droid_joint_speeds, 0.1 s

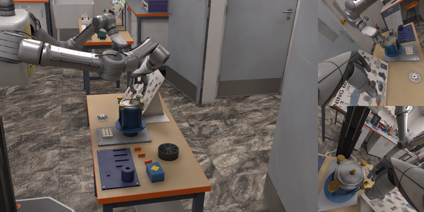R joints 75 14 -59 58 107 -95 -93, 629 51 227, 1 0 -100, -86 50 0, 28, tips 15 28 135, 25 73 136, 7 73 135, -11 43 71. L joints 23 45 0 122 71 -95 -10, 564 319 308, 0 1 -100, -63 78 1, 18, tips 16 -27 122, 17 -75 123, 7 -47 80, -11 -43 71. Torso joints 854. Base. Camera 335 -1644 963, 21 88 -43, 98 -22 4

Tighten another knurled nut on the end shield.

[-0.07, -0.05, 0.00, -0.10, -0.04, 0.06, 0.01, 0.73, 0.000, 0.000, 0.000, 0.000, 0.000, 0.000, 0.000, 0.000, 0.000, 0.000, 0.000, 0.000, 0.00, 0.00, 0.00, 0.00, 0.00, 0.00, 0.00, 0.83, 0.000, 0.000, 0.000, 0.000, 0.000, 0.000, 0.000, 0.000, 0.000, 0.000, 0.000, 0.000, 0.000, 0.000, 0.000, 0.00]
